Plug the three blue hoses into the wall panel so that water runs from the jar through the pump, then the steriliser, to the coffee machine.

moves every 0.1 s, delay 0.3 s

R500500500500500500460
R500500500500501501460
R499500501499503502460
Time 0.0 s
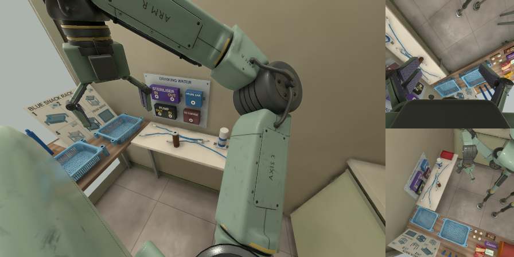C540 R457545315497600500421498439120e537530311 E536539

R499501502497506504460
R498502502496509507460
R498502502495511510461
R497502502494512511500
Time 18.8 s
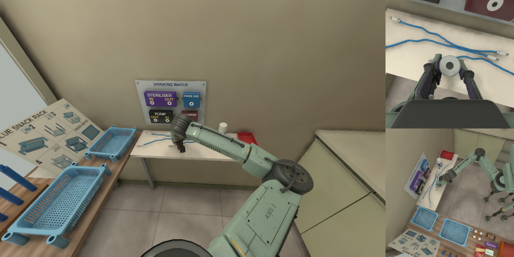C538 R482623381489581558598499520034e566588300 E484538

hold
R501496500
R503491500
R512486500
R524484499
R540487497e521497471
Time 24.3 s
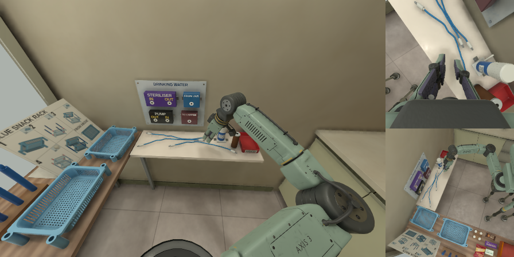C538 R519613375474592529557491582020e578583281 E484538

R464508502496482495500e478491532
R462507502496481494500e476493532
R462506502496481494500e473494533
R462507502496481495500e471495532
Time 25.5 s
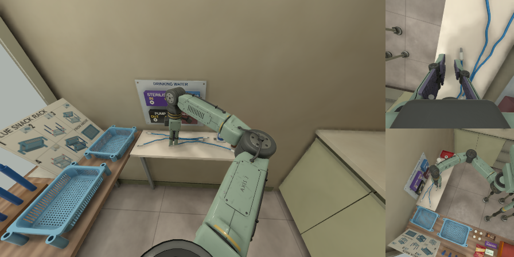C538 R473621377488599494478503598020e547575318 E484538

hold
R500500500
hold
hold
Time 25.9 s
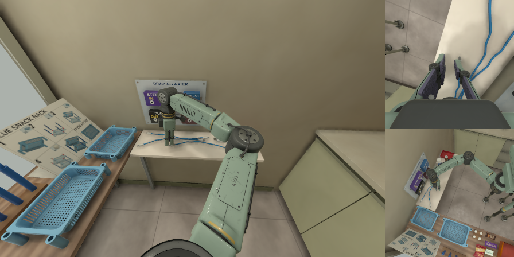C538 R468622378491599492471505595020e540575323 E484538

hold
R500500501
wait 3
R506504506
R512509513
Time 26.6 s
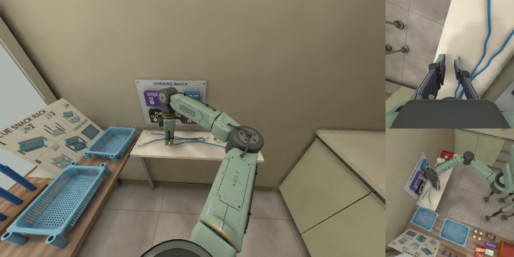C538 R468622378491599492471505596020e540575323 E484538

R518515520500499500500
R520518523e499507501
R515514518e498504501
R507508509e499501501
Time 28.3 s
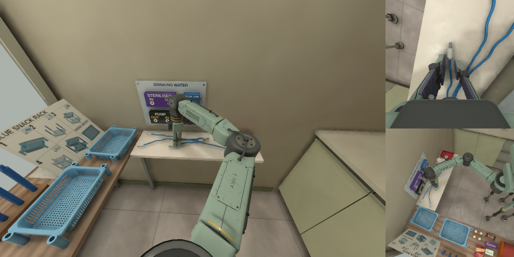C538 R477635387491599492469505595020e540582323 E484538

R500500500500500500480
R500500500
hold
hold
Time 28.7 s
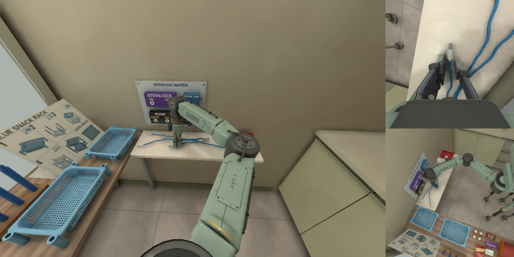C538 R477636387491599492469505595020e540582323 E484538

hold
hold
hold
hold
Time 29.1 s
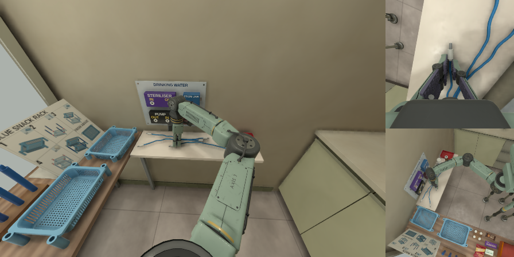C538 R477636387491599492469505595009e540582323 E484538

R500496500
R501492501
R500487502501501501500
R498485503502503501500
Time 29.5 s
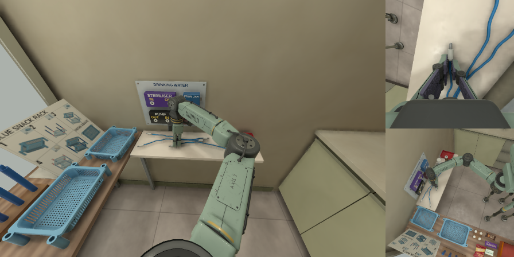C538 R477636387491599492469505595008e540582323 E484538

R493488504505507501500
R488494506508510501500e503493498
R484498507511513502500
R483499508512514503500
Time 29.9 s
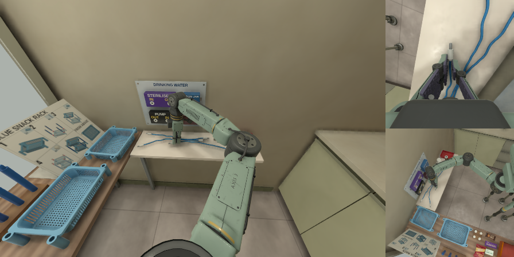C538 R476630388490599494472503596009e540580323 E484538

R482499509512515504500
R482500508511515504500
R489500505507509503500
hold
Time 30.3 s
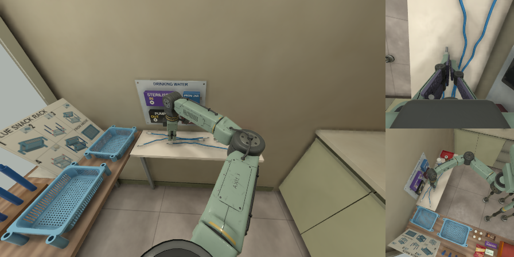C538 R470628391488599511490487599000e542578322 E484538

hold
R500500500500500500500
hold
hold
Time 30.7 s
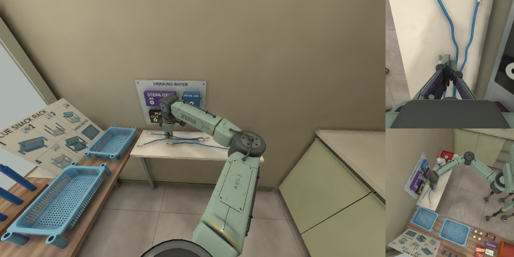C538 R466628393486597521502479598000e542579321 E484538

R503498499498499500520
R507496497495499500500
R513493495490498499500
R517492493486497498500
R516493493486496498500
R513496494489497498500
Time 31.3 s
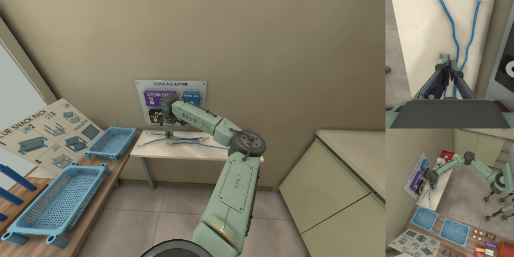C538 R467628392486597518501482598004e542578321 E484538

R508499497493498499500
hold
R501501500
hold
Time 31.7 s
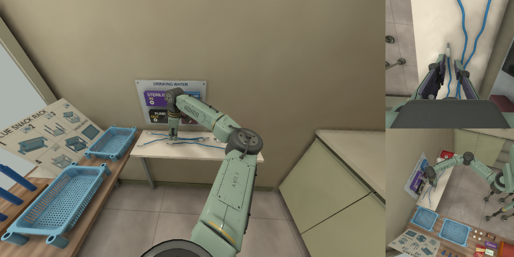C538 R473625390488599500496500600020e540577323 E484538

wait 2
R499503500
R499507500
R498514499
R498518499e502506499
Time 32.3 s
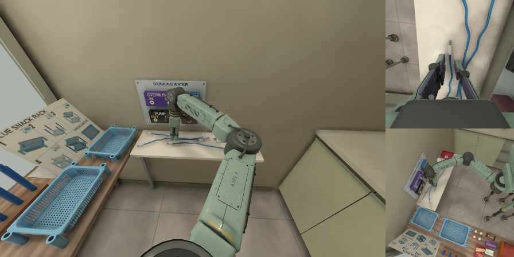C538 R474625389488599497496503600020e539577323 E484538

R498518500
R499514500
R499510500
R499506500
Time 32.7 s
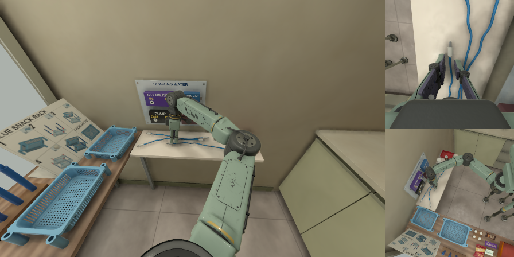C538 R474631389488599497496503600020e540580323 E484538

hold
hold
R500499500500500500480
hold
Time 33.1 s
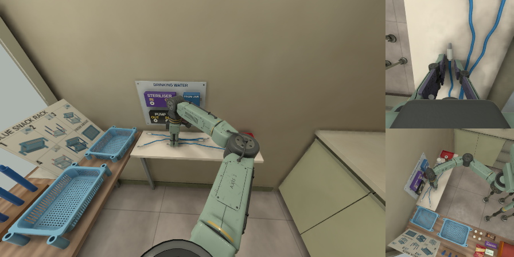C538 R473636389488599497496503600020e540583323 E484538

hold
hold
hold
hold
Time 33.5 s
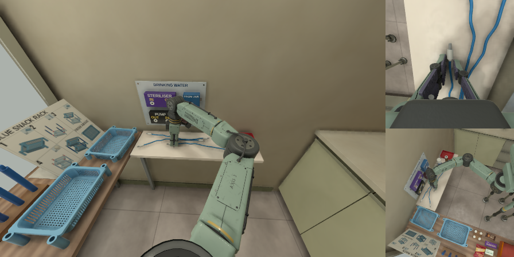C538 R473636389488599497496503600013e540583323 E484538

hold
hold
hold
hold
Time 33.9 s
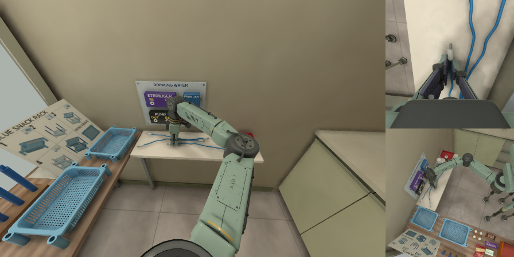C538 R473636389488599497496503600008e540583323 E484538

hold
R500500499
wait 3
R500497500
R500492501
R500487501501501500500
R498485502502503500500
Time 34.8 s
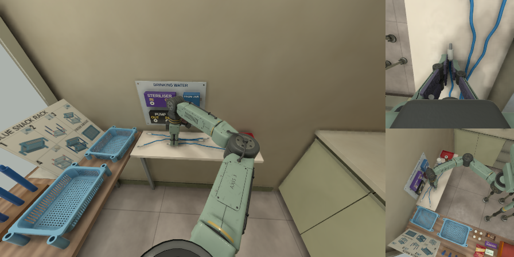C538 R473636389488599497496503600008e540583323 E484538

R493488503505506501500
R487494505508510501500
R482498506510513502500
R480498507511514503500e503498498
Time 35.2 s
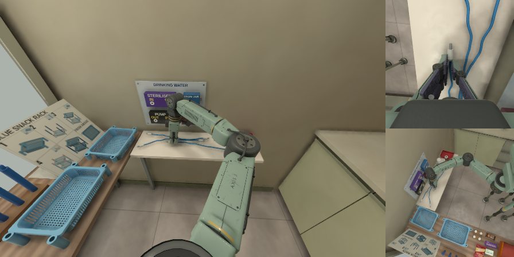C538 R473631389488599498497501600008e540581323 E484538

R479498508512515505500e502498499
R479498508512516505500
R480498507511516506500
R480497506510516506500
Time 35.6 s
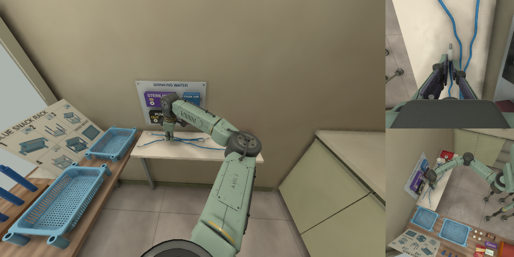C538 R466629392487598513514489598008e540580323 E484538

R480497506509516506500
R479497506508517507500
R479497505507517508500
R480496505506517508500
